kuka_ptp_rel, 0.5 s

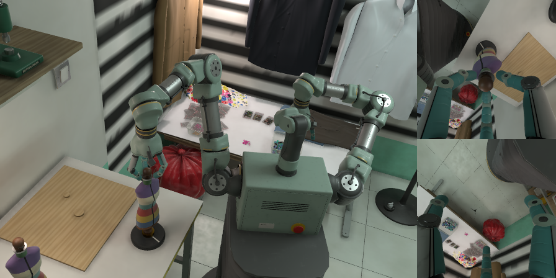R joints 116 29 -86 114 -101 117 138, 380 -95 170, 0 0 -100, 0 100 0, 142, tips 0 -82 147, 71 41 147, -71 41 147. L joints 152 8 38 115 -125 -101 -162, -48 438 308, 0 0 -100, -73 68 0, 41, tips 0 29 147, 25 -15 147, -25 -14 147. Torso joints 172. Base. Camera -988 294 1191, 79 -3 -62, 3 -100 8

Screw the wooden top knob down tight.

L: PTP_REL {A1 1.30, A2 -1.95, A3 -2.82, A4 -7.48, A5 1.85, A6 -10.60, A7 10.55}
L: GRIP(82.2)
L: SET_thumb({thumb_x 0.0, thumb_y 22.5, thumb_z 0.0})
L: SET_index({index_x 20.1, index_y -10.7, index_z 0.5})
L: SET_middle({middle_x -19.0, middle_y -11.2, middle_z 0.0})
